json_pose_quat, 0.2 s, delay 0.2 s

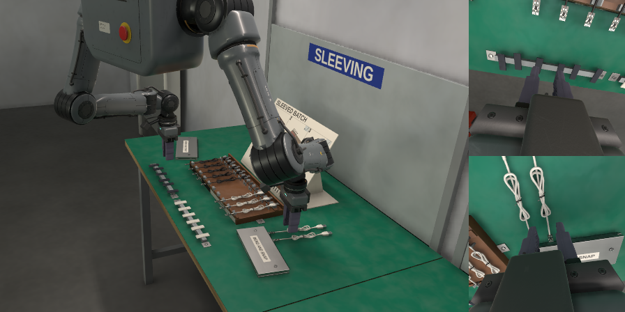R 288 -302 55, 0 0 -100, -48 -88 0, 30. L 261 264 97, 0 0 -100, -34 -94 0, 26. Base. Camera -681 -1003 809, 65 64 -41, 71 -70 4
{"right": {"position": [0.288, -0.302, 0.055], "rotation": [0.002, -0.968, 0.250, 0.000], "gripper": 0.030}, "left": {"position": [0.261, 0.264, 0.097], "rotation": [0.000, 0.985, -0.173, 0.001], "gripper": 0.026}, "base": [0.000, 0.000, 0.000]}

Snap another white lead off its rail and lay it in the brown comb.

{"right": {"position": [0.305, -0.312, 0.020]}, "base": [0.000, 0.000, 0.001]}
